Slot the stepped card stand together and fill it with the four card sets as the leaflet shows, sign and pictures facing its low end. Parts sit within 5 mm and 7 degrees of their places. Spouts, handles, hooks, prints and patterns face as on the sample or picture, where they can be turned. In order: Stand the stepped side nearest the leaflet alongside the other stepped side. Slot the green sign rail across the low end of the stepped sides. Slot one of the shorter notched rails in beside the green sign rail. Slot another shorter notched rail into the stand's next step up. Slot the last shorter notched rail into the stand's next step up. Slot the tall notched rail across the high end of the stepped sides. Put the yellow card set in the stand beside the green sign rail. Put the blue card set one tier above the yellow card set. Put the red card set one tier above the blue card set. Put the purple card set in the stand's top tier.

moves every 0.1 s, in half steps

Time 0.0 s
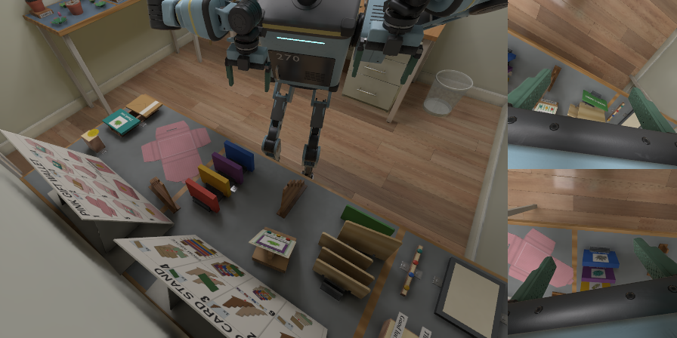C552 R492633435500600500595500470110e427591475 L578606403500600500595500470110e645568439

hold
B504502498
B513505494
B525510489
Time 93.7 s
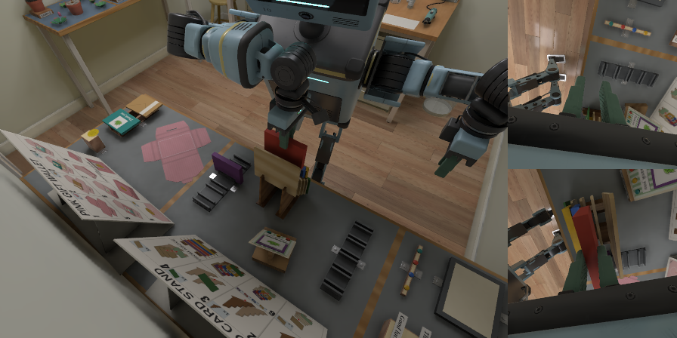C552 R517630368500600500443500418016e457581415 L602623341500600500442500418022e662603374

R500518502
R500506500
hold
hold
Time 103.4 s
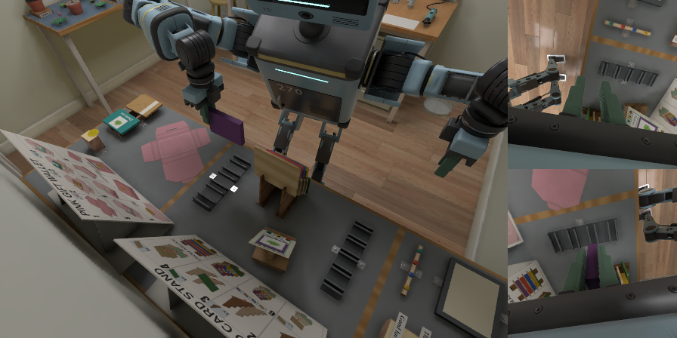C552 R464634400500600500556500583016e416580461 L602623341500600500442500418022e662603374

R549454503
R560480496e536458475
R573494476e558438464
R578496452500502500500e575434448
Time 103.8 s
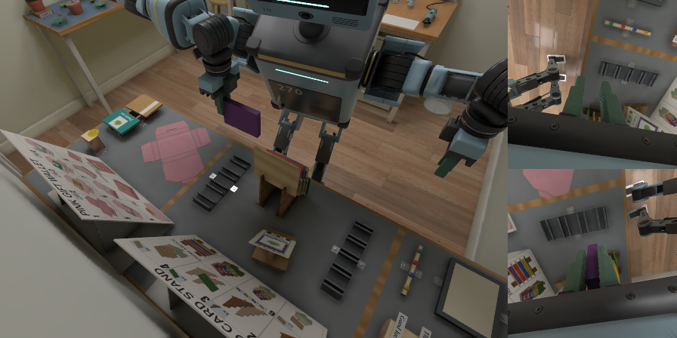C552 R477627399500600500556500583016e425571454 L602623341500600500442500418022e662603374

R574496432e575456434
R564498422e567482426
R552508424
R542516435
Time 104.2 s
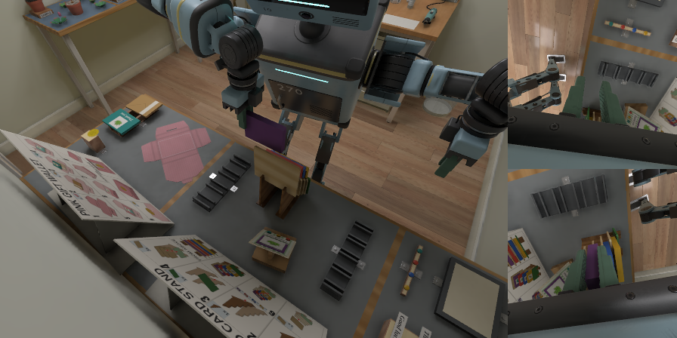C552 R492627383499600501557500582016e440565439 L602623340500600500442500418022e662603374

R526522458
R511524482 L500500500
R503516493
R500506500
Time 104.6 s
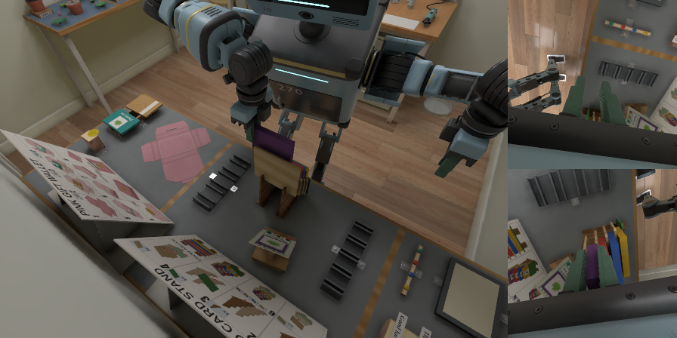C552 R496632377499600500557500582016e444567433 L602623341500600500442500418022e662603374

hold
hold
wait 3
R498498500
hold
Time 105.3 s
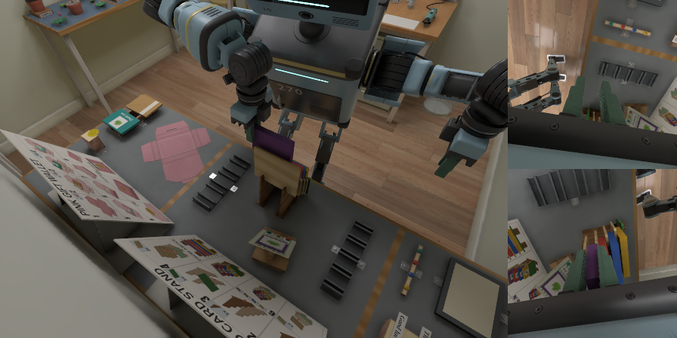C552 R496632377499600500557500582016e444567433 L602623341500600500442500418022e662603374

hold
hold
R500504498500502500500
R499508496
R501510496500500498500
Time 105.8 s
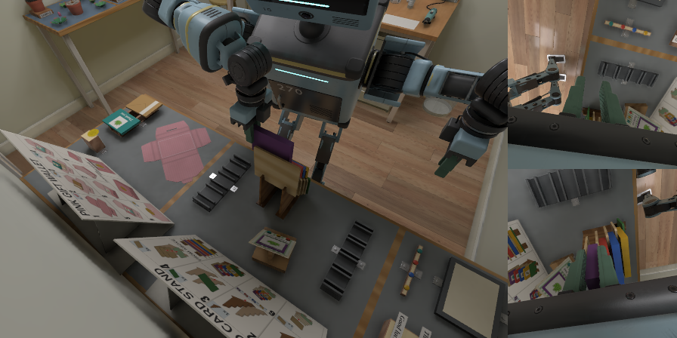C552 R496633377499600500558500582016e444568433 L602623341500600500442500418022e662603374

R501508496
R501508496
R501510496
R499512496
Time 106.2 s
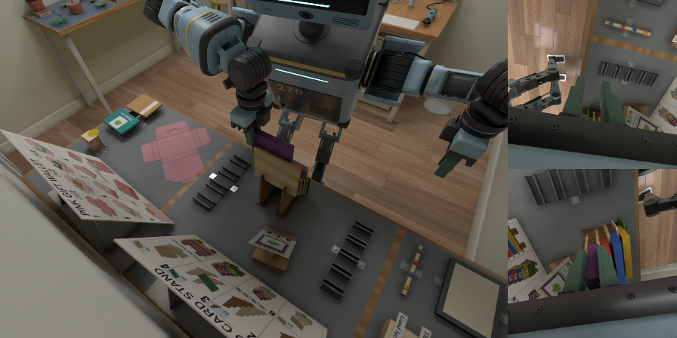C552 R496635376500600500558500582016e444569432 L602623341500600500442500418022e662603374

R499512496
R500510498
R500510498
R500510498
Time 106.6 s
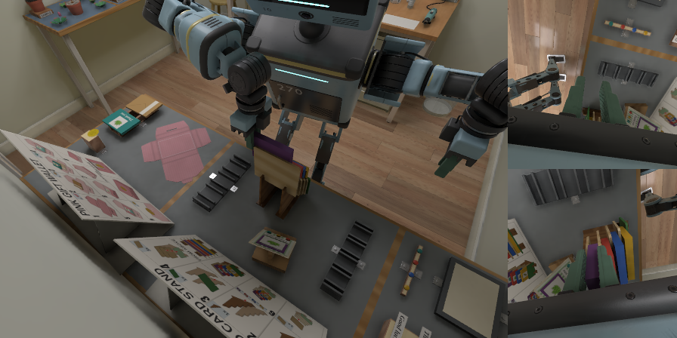C552 R496637375500600500558500582016e444570431 L602623341500600500442500418022e662603374

R500512498
R500512498
R500510500e504498499
R500510500e504496501
